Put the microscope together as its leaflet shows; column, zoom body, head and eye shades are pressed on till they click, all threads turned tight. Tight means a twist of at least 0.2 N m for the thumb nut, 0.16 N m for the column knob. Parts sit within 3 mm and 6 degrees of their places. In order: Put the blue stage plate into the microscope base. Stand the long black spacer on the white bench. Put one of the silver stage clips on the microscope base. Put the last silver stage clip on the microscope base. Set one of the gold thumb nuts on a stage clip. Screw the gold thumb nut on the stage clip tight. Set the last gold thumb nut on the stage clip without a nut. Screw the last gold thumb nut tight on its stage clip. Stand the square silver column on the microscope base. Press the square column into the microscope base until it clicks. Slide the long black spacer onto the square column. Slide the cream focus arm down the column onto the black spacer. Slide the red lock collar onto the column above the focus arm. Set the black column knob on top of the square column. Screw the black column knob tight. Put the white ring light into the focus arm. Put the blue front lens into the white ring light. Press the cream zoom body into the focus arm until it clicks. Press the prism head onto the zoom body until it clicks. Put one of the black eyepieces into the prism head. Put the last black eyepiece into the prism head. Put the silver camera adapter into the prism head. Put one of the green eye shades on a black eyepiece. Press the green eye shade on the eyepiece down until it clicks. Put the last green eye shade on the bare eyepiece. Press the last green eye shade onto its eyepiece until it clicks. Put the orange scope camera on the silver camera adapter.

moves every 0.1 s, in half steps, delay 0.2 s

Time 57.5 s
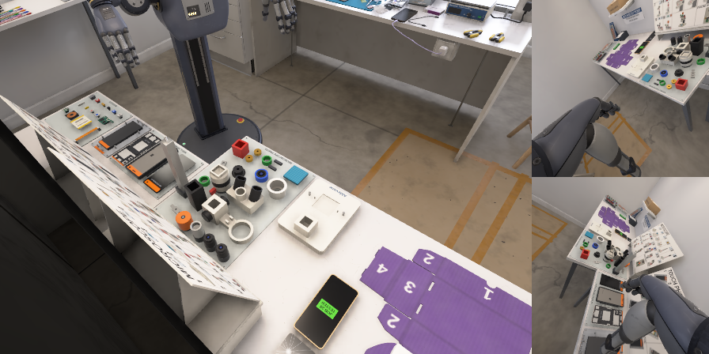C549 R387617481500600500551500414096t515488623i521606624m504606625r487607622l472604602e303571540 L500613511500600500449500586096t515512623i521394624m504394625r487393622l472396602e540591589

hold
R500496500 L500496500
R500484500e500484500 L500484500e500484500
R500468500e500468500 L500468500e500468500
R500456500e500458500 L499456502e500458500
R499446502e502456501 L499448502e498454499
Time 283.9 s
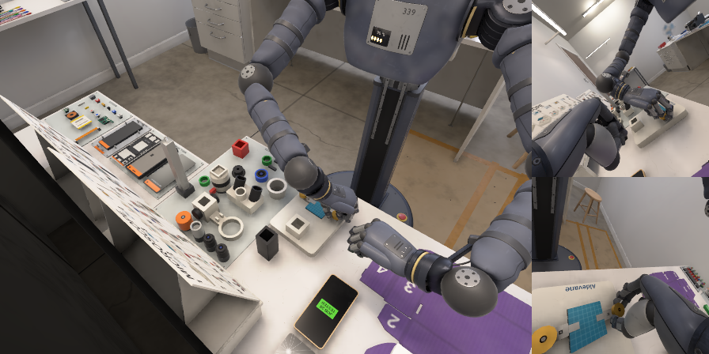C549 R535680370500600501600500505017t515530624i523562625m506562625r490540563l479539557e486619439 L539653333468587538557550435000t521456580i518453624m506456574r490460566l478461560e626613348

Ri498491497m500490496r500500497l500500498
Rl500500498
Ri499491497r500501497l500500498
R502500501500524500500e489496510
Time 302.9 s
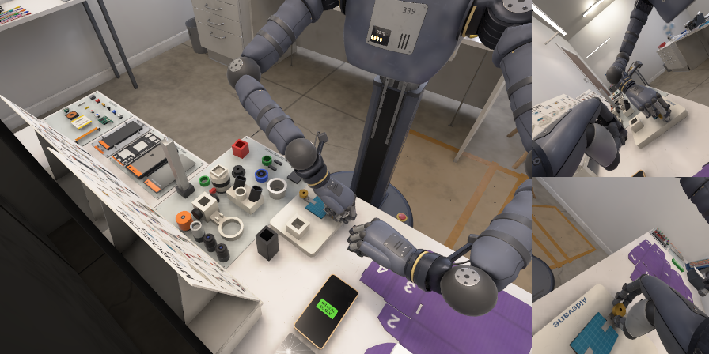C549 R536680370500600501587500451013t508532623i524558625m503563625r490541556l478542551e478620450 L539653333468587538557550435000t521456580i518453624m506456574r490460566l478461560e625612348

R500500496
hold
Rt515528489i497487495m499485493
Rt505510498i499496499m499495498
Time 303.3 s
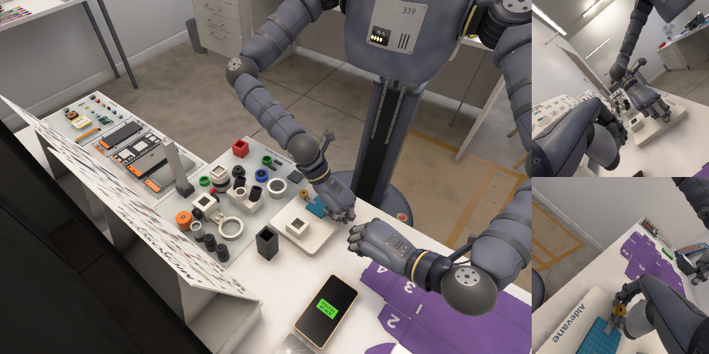C549 R536680370500600500580500440013t507532622i525558624m506564625r490543556l478542551e477620452 L539653333468587538557550435000t521456580i518453624m506456574r490460566l478461560e625612348

Rt500499500i499501500m500501500
Rt500498500i499503500m500502500
Rt501497500i500504500m500503500
Rt501497500i500504500m500504500
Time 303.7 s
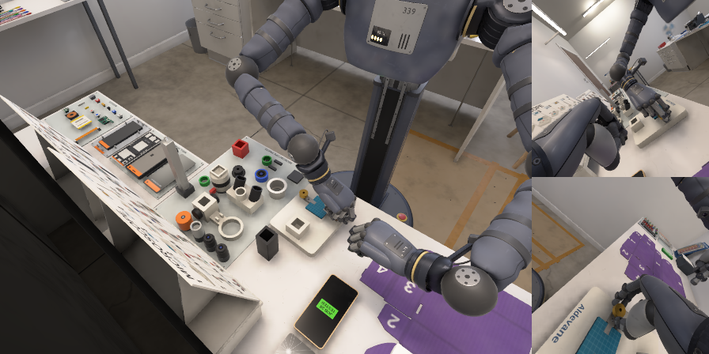C549 R536680370501600500580500439016t506530623i525558625m505565625r490543556l478542551e477620452 L539653333467587538557550435000t521456580i518453624m506456574r490460566l478461560e625612348

Rt504494501i499507500m500504500r500498504l500499504
Rt506496501i498507500m501502500r500499504l500499503
R502500504t506498501r500498507l501498506
Rl500500503
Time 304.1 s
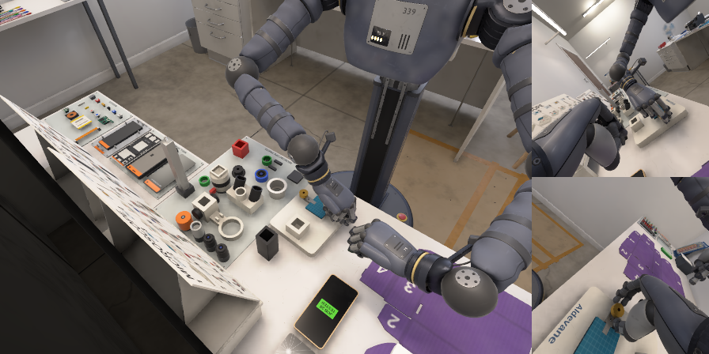C549 R536680369500600500579500439027t509525623i525566625m505569625r490542558l478541553e477620452 L539653333468587538557550435000t521456580i518453624m506456574r490460566l478461560e625612348

Rt502500500r500500504l500500503
Rr500500502l500500502
Rt501500500r500500502
hold
Rr500500502l501500501
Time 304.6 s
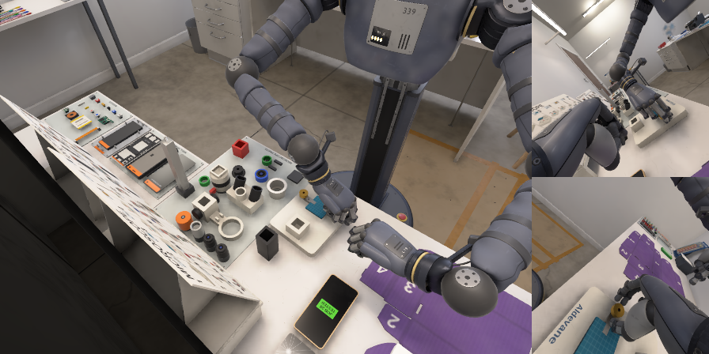C549 R536680370500600500579500439030t514524624i524569625m506569625r490541564l478540558e477620452 L539653333468587538557550435000t521456580i518453624m506456574r490460566l478461560e625612348

R501496503500502500500t501495500i500505500m500505500
R501470503t501494500i500506500m500506500
R495440504503506499500l500499501e485470494
R474420513505512496500e471458506
R450414522507516495500
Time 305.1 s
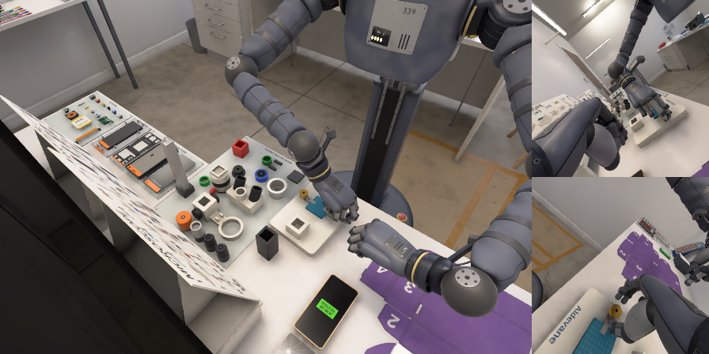C549 R536675370500600500579500438039t515520624i524574625m506574625r490541566l479540559e476619452 L539653333468587538557550435000t521456580i518453624m506456574r490460566l478461560e625612348

R431422531508520493500
R416438537508522491500
R406452542509524489500
R401460542509526489500
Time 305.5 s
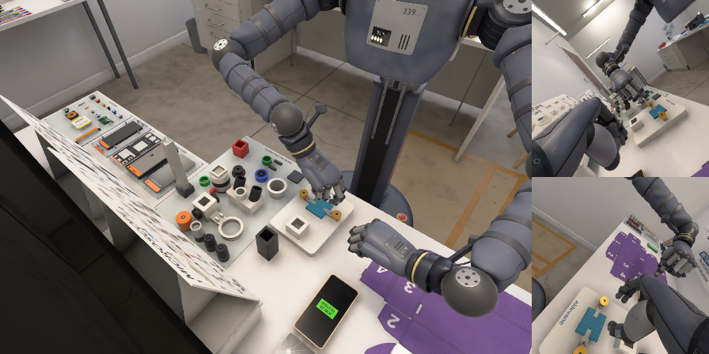C549 R524658374505600505570500428041t515519624i524575625m506575625r490541566l478539560e468610457 L539653333467587538557550435000t521456580i518453624m506456574r490460566l478461560e625612348

R399464543510528487500
R399468543510530487500e478476561
R399468543509530484500e482474559
R399468543507532483500
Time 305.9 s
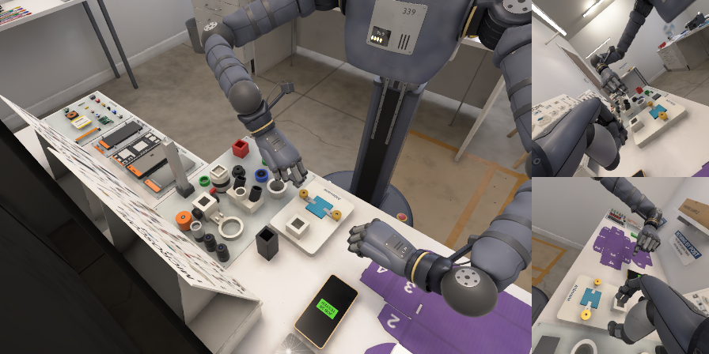C549 R503649382515598509554499416041t515519624i524575625m506575625r490541566l478539560e460605473 L539653333467587538557550435000t521456580i518453624m506456574r490460566l478461560e625612348

R398468544507536483500
R398468544508538482500
R399468545507538481500
R399470545505538480500
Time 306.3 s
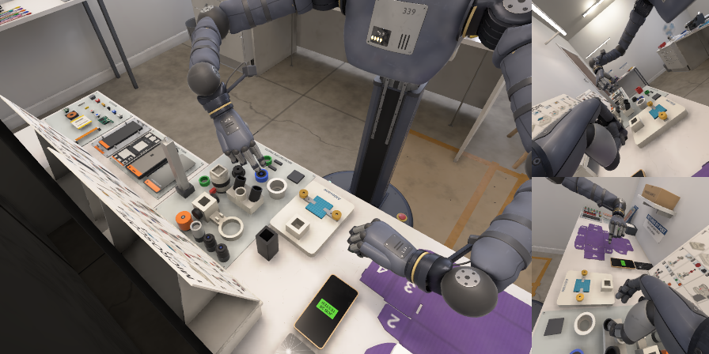C549 R481642391529595509532499405041t515519624i524575625m506575625r490541566l478539560e456600488 L539653333467587538557550435000t521456580i518453624m506456574r490460566l478461560e625612348

R398470547502540480500
R398468547500540479500e500484532
R398468547499540478500e501486526
R398468547498538480500e500486516
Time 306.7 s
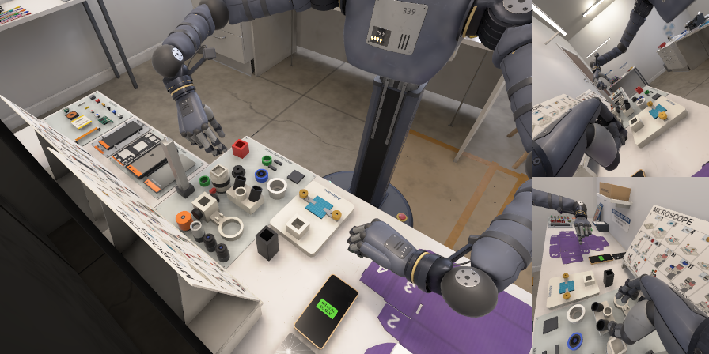C549 R459635399545589501503500400041t515519624i524575625m506575625r490541566l478539560e456597500 L539653333467587538557550435000t521456580i518453624m506456574r490460566l478461560e625612348

R401468546497536482500
R401468546497536482500
R400470548494534483500
R400476548493532484500
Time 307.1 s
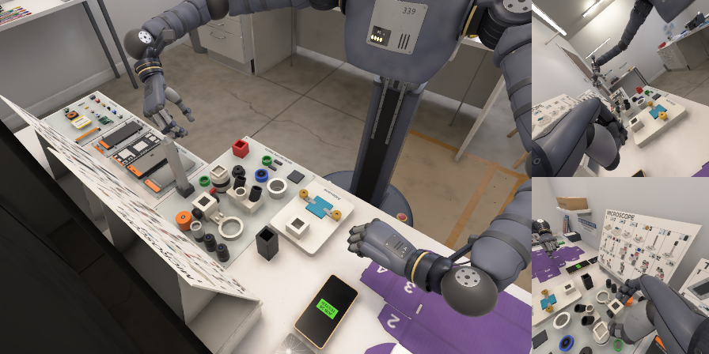C549 R437627408556581485475500403041t515519624i524575625m506575625r490541566l478539560e457593508 L539653333467587538557550435000t521456580i518453624m506456574r490460566l478461560e625612348

R400494544494530487500
R410518535494528487500
R445558514493524489500
R486592492494522490500
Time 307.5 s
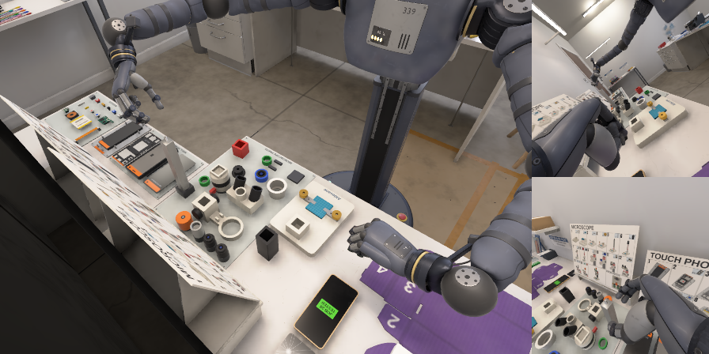C549 R415624416560573468453500412041t515519624i524575625m506575625r490541566l478539560e457593509 L539653333467587538557550435000t521456580i518453624m506456574r490460566l478461560e625612348

R518608478493522492500e509544496
R534604474492522493500e511542502
R537590476494518494500
R534570478496512495500
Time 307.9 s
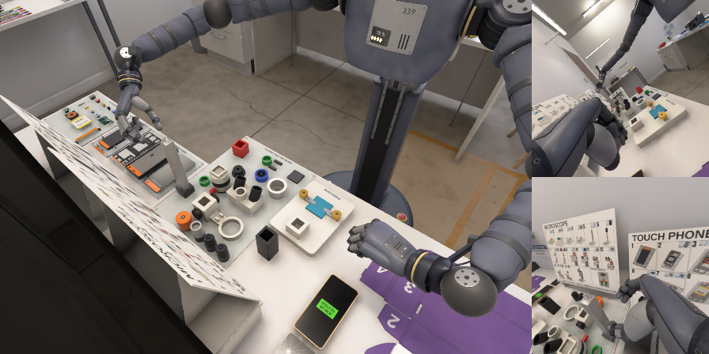C549 R413642413559567455439500421041t515519624i524575625m506575625r490541566l478539560e458600508 L539653333468587538557550435000t521456580i518453624m506456574r490460566l478461560e625612348

R519540488
R509514496500502500500
hold
hold
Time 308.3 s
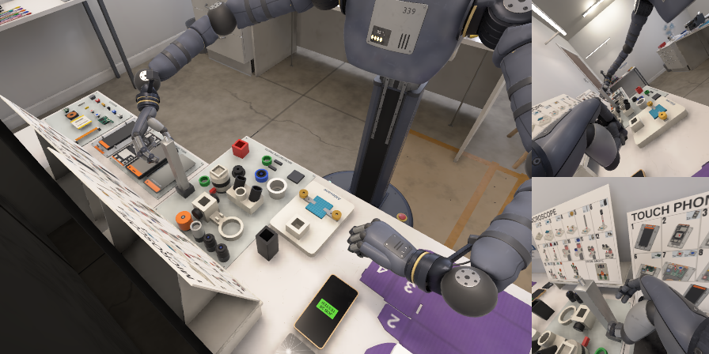C549 R418654409558564449434500425041t515519624i524575625m506575625r490541566l478539560e460606510 L539653333468587538557550435000t521456580i518453624m506456574r490460566l478461560e625612348

hold
hold
R502500501
hold
R509504496
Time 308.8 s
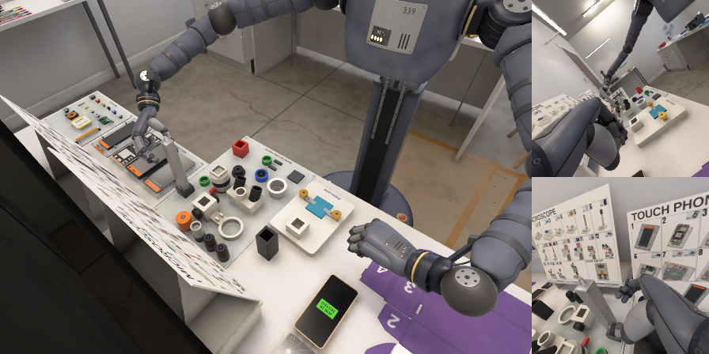C549 R418654409557564449434500425041t515519624i524575625m506575625r490541566l478539560e460606510 L539653333468587538557550435000t521456580i518453624m506456574r490460566l478461560e625612348

R520516486500502500500
R528524479
R529526478500502500500
R525526480t500505500i500496500m500495500
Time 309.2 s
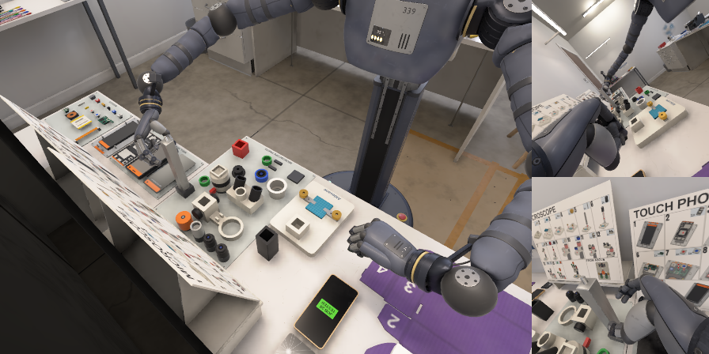C549 R420656407557564449433500426041t515519624i524575625m506575625r490541566l478539560e460607510 L539653333468587538557550435000t521456580i518453624m506456574r490460566l478461560e625612348

R523526484
R518518489m500495500
R510508494t500503500i500497500m500495500
R504502500t500503500i500497500m500495500
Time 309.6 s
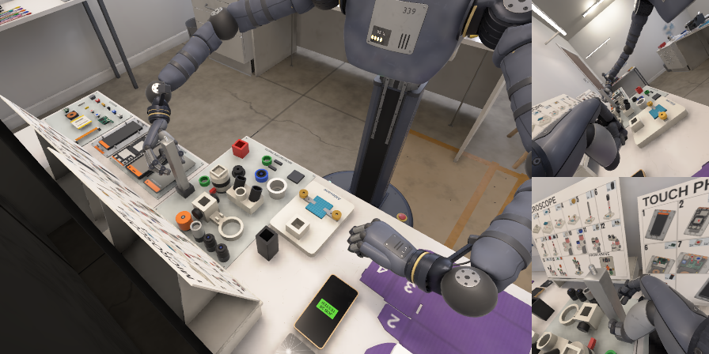C549 R425661403557564449433501426033t515523624i524572625m506571625r490541566l478539560e461609508 L539653333468587538557550435000t521456580i518453624m506456574r490460566l478461560e625612348

Ri500496500m500495500
Rt500503500m500495500
Rt499499500i500497500m500495500
Ri500497500m500501500
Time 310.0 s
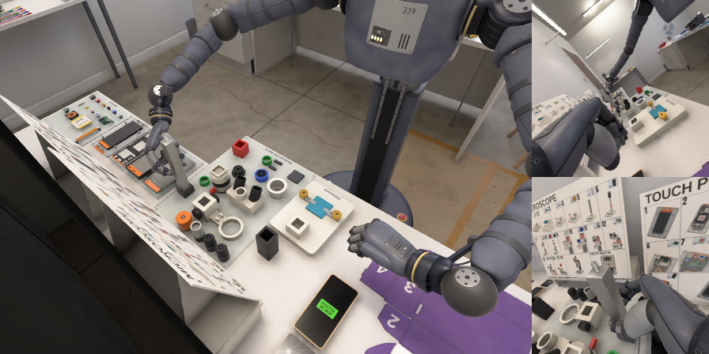C549 R426662402557564449433501426026t516525624i524568625m506565625r490541566l478539560e461610508 L539653333468587538557550435000t521456580i518453624m506456574r490460566l478461560e625612348

Ri500497500m500501499
Ri500497500
Ri500497500
Ri500496500
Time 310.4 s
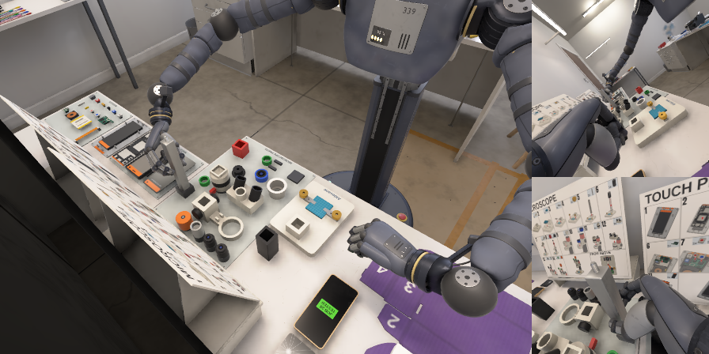C549 R425662402557564449433501426026t515524624i524564625m506565625r490541566l478539560e461610508 L539653333468587538557550435000t521456580i518453624m506456574r490460566l478461560e625612348

R501486503t500501500i500501500
R502458504t501509498i499498499m500497499r500500498l501500499
R515436495t502517496i499494498m500494498r500500497l501500497e490466506
R537430484t502520495i499491497m499492497
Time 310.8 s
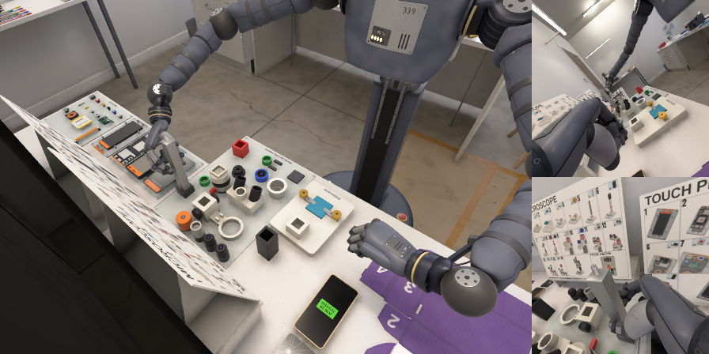C549 R425660402557564449433501426025t515524624i524563625m506565625r490541566l478539560e461609508 L539653333468587538557550435000t521456580i518453624m506456574r490460566l478461560e625612348

R562436469t503517495r500500497l501501497
R584450459t503518495i499490497m499491497r500500497l501501497
R600466452t504518495
R603478451r500500497l500500498
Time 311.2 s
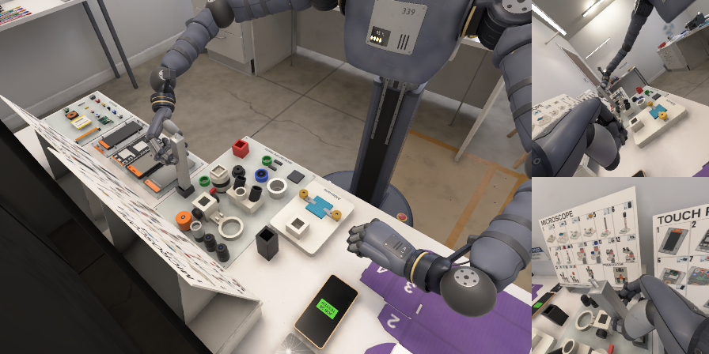C549 R434647398557564449432501426021t513527624i524563625m506564624r490540563l479539556e459601513 L539653333468587538557550435000t521456580i518453624m506456574r490460566l478461560e625612348

R603484451t504518495m500491496l500500498e486480464
R604486449e485482454
R606486449r500501497l500501498e488496449
R608486450
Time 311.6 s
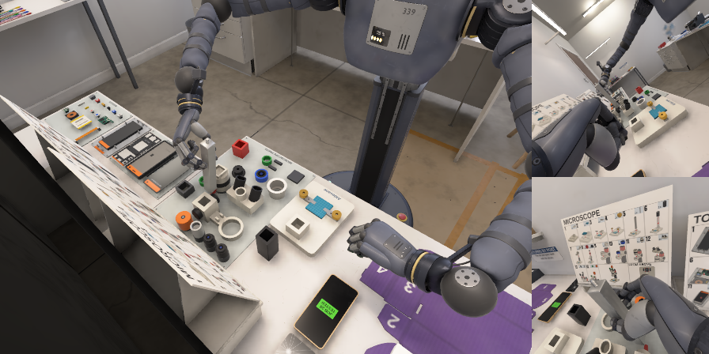C549 R456643387557564449433500426021t514527624i524563625m506563624r490540560l479540553e458596511 L539653333468587538557550435000t521456580i518453624m506456574r490460566l478461560e625612348

R605486450
R605488450
R605490450t507519495m500491497r500501499l500501499
R605492450
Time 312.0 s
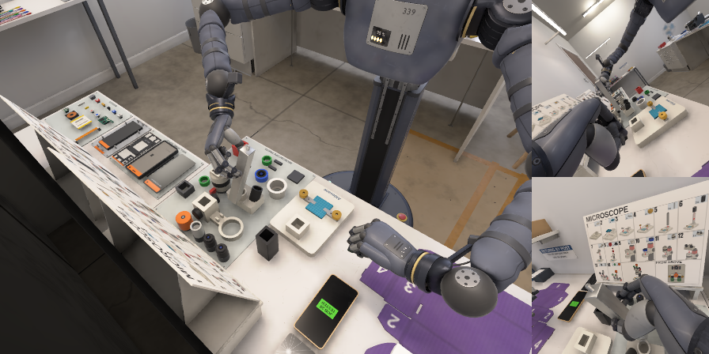C549 R478640377557564449433500426021t512527624i524562625m506564624r490541557l478541552e457598502 L539653333468587538557550435000t521456580i518453624m506456574r490460566l478461560e625612348

R603500451500502500500e517548415
R599514454r500501499e524550415
R577530464e528548433
R543546481e524540463
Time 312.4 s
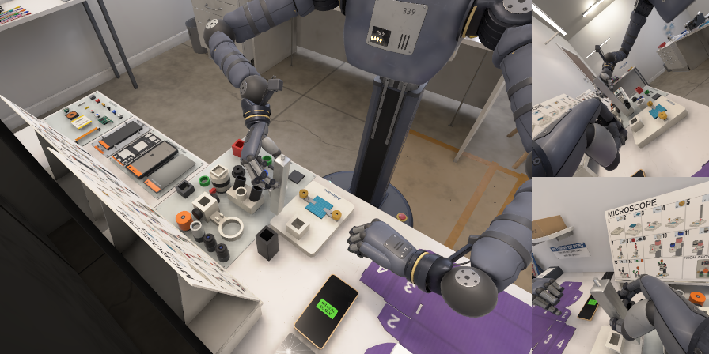C549 R500639366556564448432501427021t515527624i524562625m506563625r490542556l478542551e459609488 L539653333468587538557550435000t521456580i518453624m506456574r490460566l478461560e625612348

R515542497e515526486
R501532505e506512494
Rt497519494e503504495
R497522505t495518495i498490497
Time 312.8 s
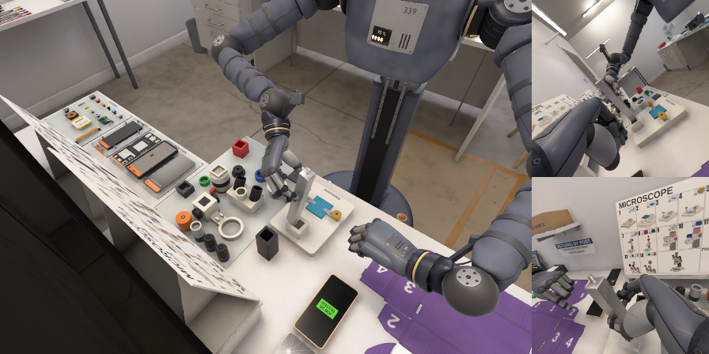C549 R509645362557563447432499427021t521527624i524563625m507562624r490543556l478542551e464618480 L540653333467587538557550435000t521456580i518453624m506456574r490460566l478461560e625612348

hold
Rt494518495
hold
Rt493518495
hold
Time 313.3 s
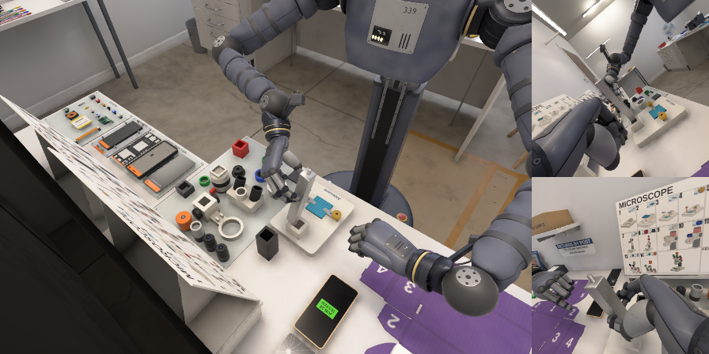C549 R509645362557563447432499426021t520527624i524563625m507563624r490543556l478542551e464618480 L539653333467587538557550435000t521456580i518453624m506456574r490460566l478461560e625612348

hold
R493528508497498494500
R490534508490496485500t493518494m499493498
R489538510487496483500
R489534510488496484500
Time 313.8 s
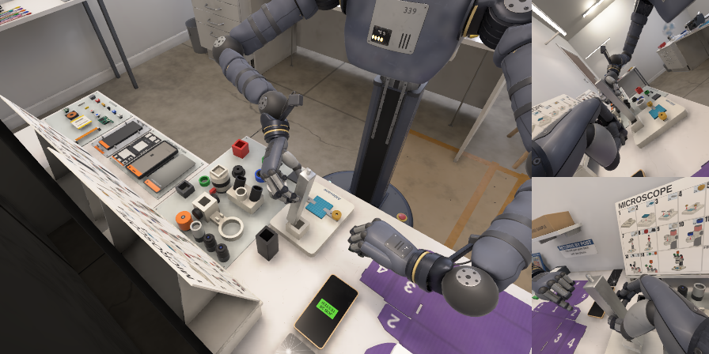C549 R509646362559560446433499426021t518527624i524563625m507562624r490543556l478542551e465619481 L539653333467587538557550435000t521456580i518453624m506456574r490460566l478461560e625612348

R490530508493498489500
hold
hold
Rt493518494
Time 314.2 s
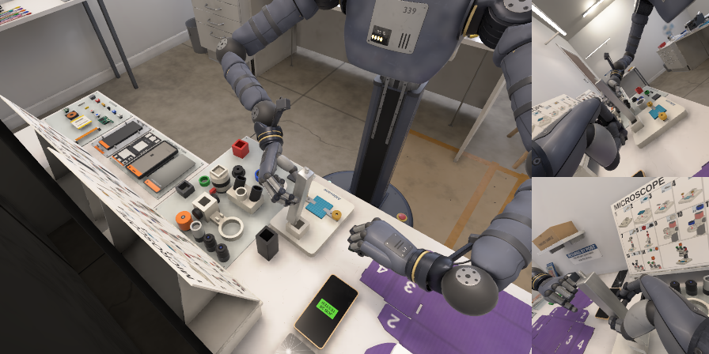C549 R508647362566548443435499424021t517527624i524563625m506563625r490543556l478542551e466623485 L539653333467587538557550435000t521456580i518453624m506456574r490460566l478461560e625612348

hold
hold
R495508504501502498500
R495500504499502495500
R495504504489500487500
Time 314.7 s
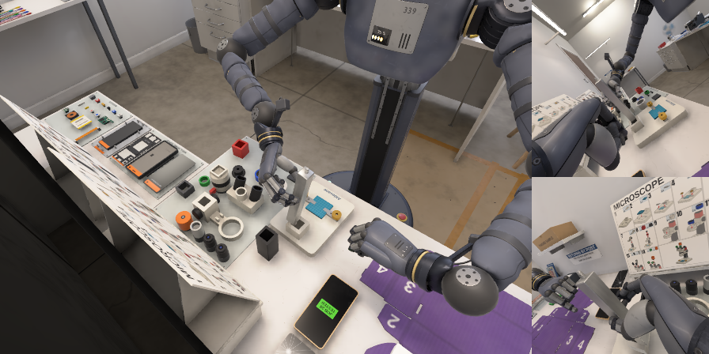C549 R508647362567548443435499424021t516527624i524563625m506563625r490543556l478542551e466623486 L539653333467587538557550435000t521456580i518453624m506456574r490460566l478461560e625612348

R495510504481500482500
R498510503485500486500
hold
hold
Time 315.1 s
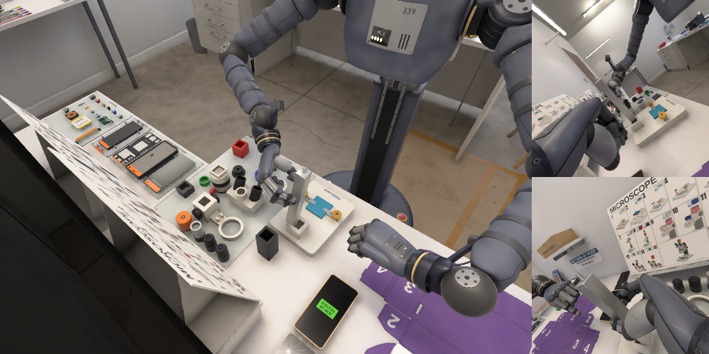C549 R507647362570538439435500424021t514527624i524563625m506563625r490543556l478542551e469627488 L539653333468587538557550435000t521456580i518453624m506456574r490460566l478461560e625612348

hold
hold
hold
R500494504498502499500
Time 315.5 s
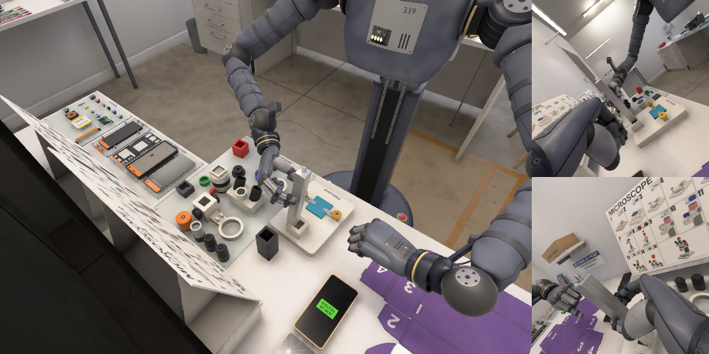C549 R507647362571534439435500424021t514527624i524563625m506563625r490543556l478542551e470628489 L539653333467587538557550435000t521456580i518453624m506456574r490460566l478461560e625612348

R502484504495504497500
R505488503489508491500t498517495m500491496
R507500504483512485500t502517495i499491497
R506506506488508488500t508516496i499493498m500488495
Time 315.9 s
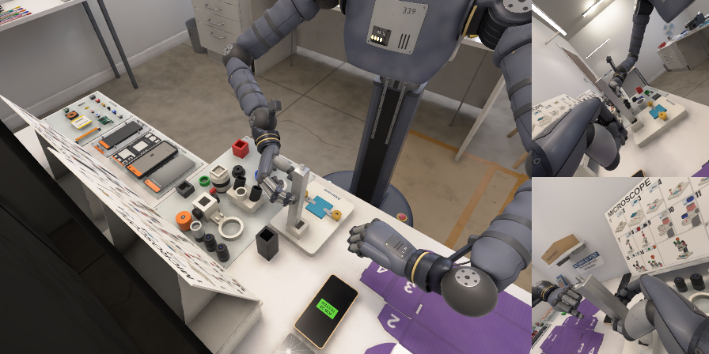C549 R507646362570533437433500425020t510528623i523562625m506564625r490543556l478542551e470629490 L539653333468587538557550435000t521456580i518453624m506456574r490460566l478461560e625612348

R502502504494504494500
R501498503
Rt506518495m499490495
hold
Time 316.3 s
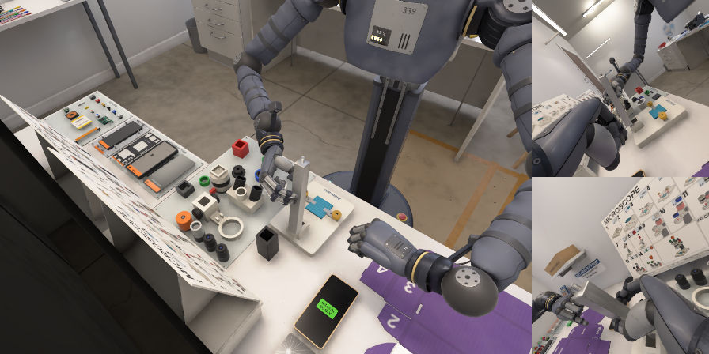C549 R508645362569523431429499429020t509527623i524561625m507564625r490543556l478542551e478638492 L539653333467587538557550435000t521456580i518453624m506456574r490460566l478461560e625612348

hold
Rt506518495m500491496
hold
hold
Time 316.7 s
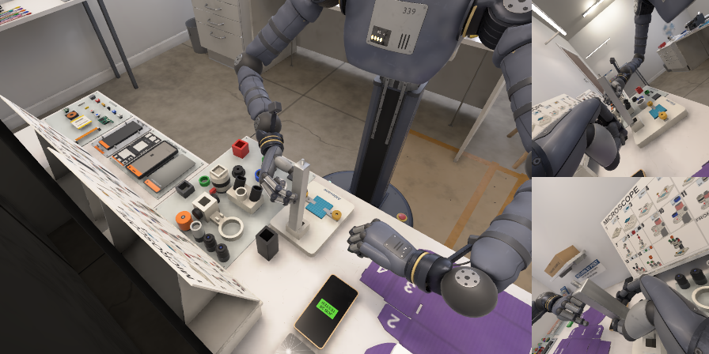C549 R508646362569522431429500429021t511527624i524561625m506563624r490543556l478542551e478638493 L539653333468587538557550435000t521456580i518453624m506456574r490460566l478461560e625612348

hold
hold
Rt506519495i498491497
hold
